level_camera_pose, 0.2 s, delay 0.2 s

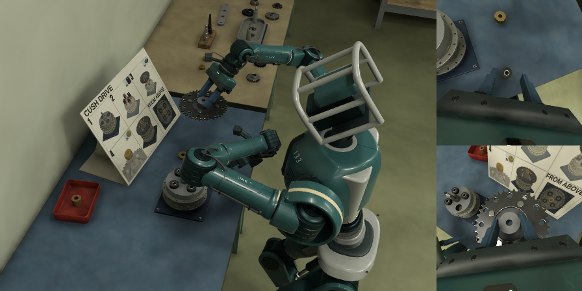R 7 1098 1429, -56 78 -27, -44 -1 90, 43. L 119 1230 1271, -43 81 40, 69 1 73, 49. Base. Camera 2168, 3 67 74, 100 -5 0
R502775607444578473456499590043 L530807568457581540569501573049 B500500500

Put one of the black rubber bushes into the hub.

R502774607444578473456499590033 L533808567458581540570501572049
